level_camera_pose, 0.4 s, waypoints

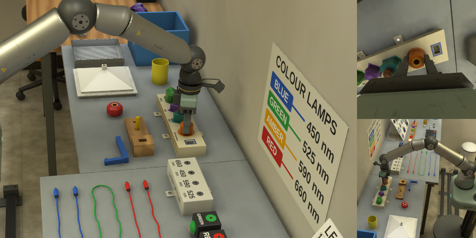R 85 942 1530, 0 100 0, -4 0 -100, 38. Base. Camera 1002, 3 52 86, 100 -6 0
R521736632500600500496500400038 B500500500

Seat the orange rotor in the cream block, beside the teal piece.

R521738632500600500496500400028
